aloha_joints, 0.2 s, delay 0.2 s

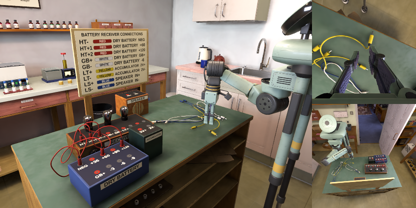R joints 15 103 -64 132 117 -99 100, 408 259 70, 0 1 -100, -38 93 1, 25. Torso joints 606. Base. Camera -72 1071 482, 68 -64 -35, -68 -73 1
[0.255, 1.795, -1.119, 2.299, 2.042, -1.734, 1.750, 0.21, 0.606, 0.000, 0.000, 0.000]

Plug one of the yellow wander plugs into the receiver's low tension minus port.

[0.256, 1.783, -1.111, 2.255, 2.037, -1.773, 0.786, 0.21, 0.606, 0.000, 0.000, 0.000]
